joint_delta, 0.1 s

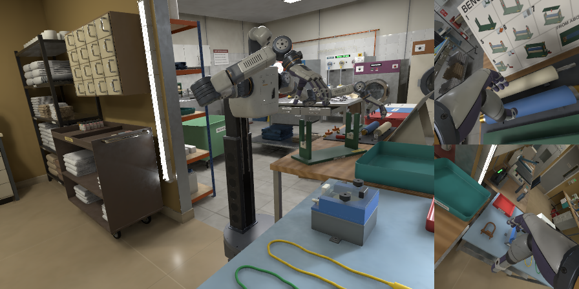R joints 89 72 -63 114 -104 86 -140, 518 -340 325, 0 0 -100, 100 0 0, 96, tips 15 -12 123, 21 106 124, 4 106 125, -13 107 122, -28 104 102. L joints 12 63 10 72 72 -67 -12, 516 638 99, 1 -12 -99, -99 -15 0, 57, tips 15 -11 124, 21 -82 125, 4 -82 125, -12 -84 122, -27 -82 111. Torso joints 731. Base. Camera 925 -1263 444, -67 69 -26, 73 68 -8

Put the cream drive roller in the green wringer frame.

R500501500500501499500500t500500500 L629471389456462500425501t500500500i500500500m500501500r500500500l499496498 B500500500
